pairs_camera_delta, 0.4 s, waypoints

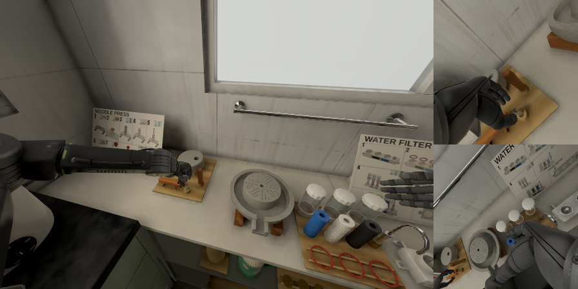R 358 74 288, -84 12 52, 53 38 76, 81, tips 13 -10 103, 18 89 104, 3 90 105, -11 90 102, -24 88 86. L -127 148 595, 0 82 58, -32 55 -77, 27, tips 13 -19 104, 18 -59 105, 3 -59 105, -10 -59 102, -23 -62 92. Base. Camera 546, 0 -82 -58

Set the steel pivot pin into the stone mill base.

R: position x=+0 y=+0 z=+0 thumb thumb_x=+0 thumb_y=+0 thumb_z=+0 ring ring_x=+0 ring_y=+0 ring_z=+0 | L: position x=-2 y=+14 z=+11 grip=-6 thumb thumb_x=+0 thumb_y=-3 thumb_z=+0 index index_x=+0 index_y=+3 index_z=-1 middle middle_x=+0 middle_y=+2 middle_z=+0 ring ring_x=+0 ring_y=+4 ring_z=+0 little little_x=+0 little_y=+3 little_z=+0 | base forward=+0 left=+0 turn_left=+0.0
